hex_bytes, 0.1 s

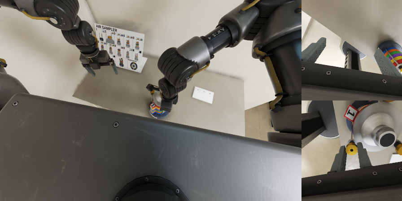R 73 503 187, 0 100 0, 19 0 98, 25. L -244 434 348, 0 100 0, 99 0 10, 110. Base. Camera 751, 0 92 40, 100 0 0

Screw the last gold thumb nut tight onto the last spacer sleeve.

800800800800801A98FF2800800800800800800000800800800
